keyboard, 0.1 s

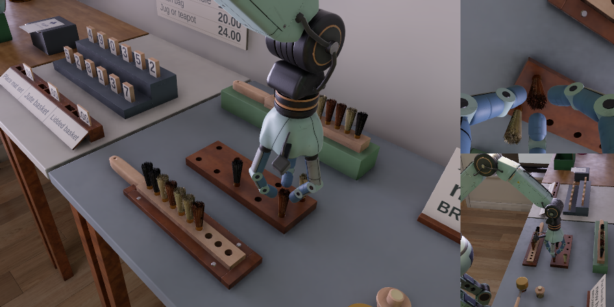R 93 429 481, 0 100 0, -69 0 72, 24, tips 0 -20 145, 17 10 145, -17 10 145. Base. Camera 507, 1 60 80, 100 -1 0

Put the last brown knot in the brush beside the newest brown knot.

> f1 x3 thumb 0 -1 2 index 1 1 2 middle -1 1 2
